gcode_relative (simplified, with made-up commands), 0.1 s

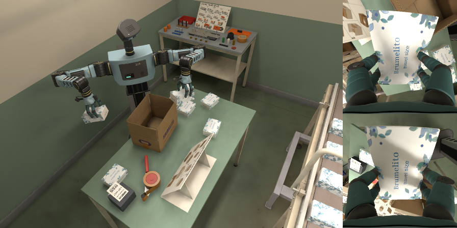R 412 -299 349, 16 12 -98, -95 29 -12, 71, tips 18 -41 131, 19 46 131, -19 46 131, -19 -45 131. L 412 297 351, 16 -12 -98, -95 -28 -13, 67, tips 18 41 131, 19 -42 132, -19 -43 131, -19 44 131. Base. Camera 1528 -24 1338, -68 13 -72, 25 97 -6

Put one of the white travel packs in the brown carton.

T1 G91 G1 X-0.2 Y-0.4 Z0.0 A0.0 B0.0 C0.0 S55.5
T2 G91 G1 X-0.2 Y-0.4 Z0.2 A0.0 B0.0 C0.0 S51.5
M100 (base) 8.3 -3.9 0.0
